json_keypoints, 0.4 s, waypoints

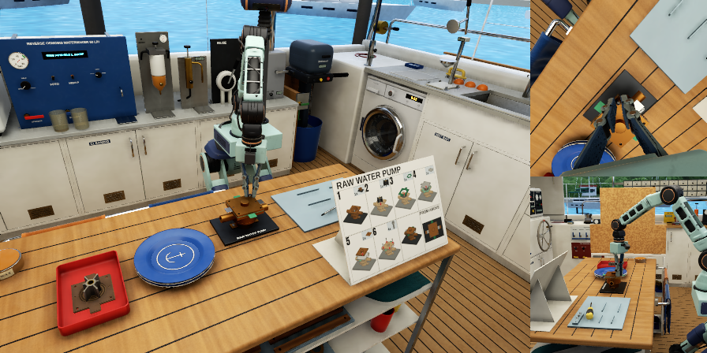R 505 -203 113, 0 0 -100, 53 85 0, 13. Base. Camera 1389 -648 745, -75 43 -50, 47 88 5
{"arm": {"points": [504.5, -203.2, 232.9, 496.1, -217.0, 112.9, 513.5, -189.1, 112.9]}, "base": [0.0, 0.0, 0.000]}

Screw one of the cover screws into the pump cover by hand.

{"arm": {"points": [504.1, -202.8, 231.8, 511.4, -218.1, 111.9, 498.7, -187.7, 111.7]}, "base": [-0.1, 0.0, 0.000]}
